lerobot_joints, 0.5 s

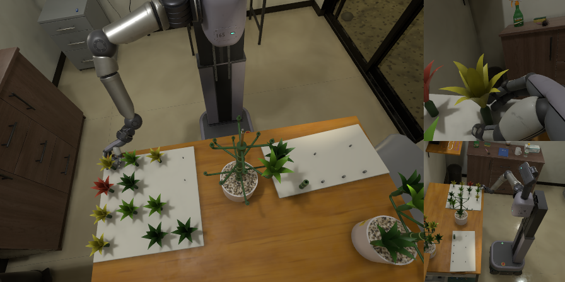R joints 82 76 38 88 -15 55 39, 449 -531 28, 86 -7 -50, -9 -100 0, 29, tips 13 18 105, 19 60 106, 6 60 105, -8 34 55. Torso joints 842. Base. Camera 826 -106 807, -48 -1 -88, 13 99 -9
{"j1.pos": 81.6, "j2.pos": 76.1, "j3.pos": 38.3, "j4.pos": 88.2, "j5.pos": -15.1, "j6.pos": 54.7, "j7.pos": 38.8, "grip.pos": 36, "thumb_x.pos": 12.7, "thumb_y.pos": 18.2, "thumb_z.pos": 104.6, "index_x.pos": 19.5, "index_y.pos": 59.8, "index_z.pos": 105.7, "middle_x.pos": 5.7, "middle_y.pos": 59.9, "middle_z.pos": 105.5, "ring_x.pos": -8.2, "ring_y.pos": 34.0, "ring_z.pos": 55.3, "t1.pos": 841.9, "forward.pos": 0.0, "left.pos": 0.0, "turn_left.pos": 0.0}

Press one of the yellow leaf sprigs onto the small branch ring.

{"j1.pos": 81.6, "j2.pos": 75.9, "j3.pos": 38.3, "j4.pos": 88.1, "j5.pos": -14.9, "j6.pos": 54.7, "j7.pos": 38.7, "grip.pos": 20, "thumb_x.pos": 12.8, "thumb_y.pos": 24.8, "thumb_z.pos": 104.6, "index_x.pos": 19.5, "index_y.pos": 51.1, "index_z.pos": 105.8, "middle_x.pos": 5.7, "middle_y.pos": 52.1, "middle_z.pos": 105.5, "ring_x.pos": -8.2, "ring_y.pos": 33.8, "ring_z.pos": 54.9, "t1.pos": 841.9, "forward.pos": 0.0, "left.pos": 0.0, "turn_left.pos": 0.0}
